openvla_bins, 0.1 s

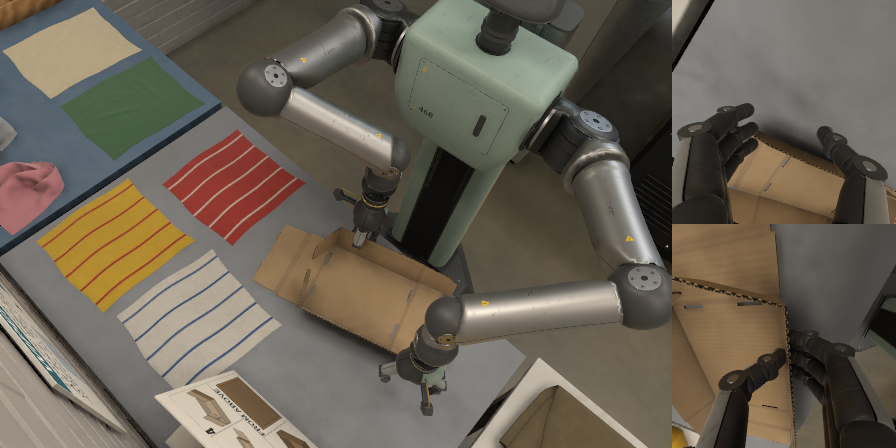R 59 45 1318, -17 65 74, 40 -64 65, 0, tips 0 -4 143, 23 10 146, 0 11 146, -23 10 146. L 151 319 1129, -8 50 86, -100 -7 -6, 68, tips 0 48 145, 23 -42 147, 0 -38 146, -23 -38 146. Base. Camera 1202, 8 -50 -86

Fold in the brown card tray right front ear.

128 128 128 128 128 128 0 128 128 128 128 128 128 128 128 128 128 128 128 128 128 128 128 128 128 121 128 128 128 128 129 128 128 129 128 128 129 128 128 128 128
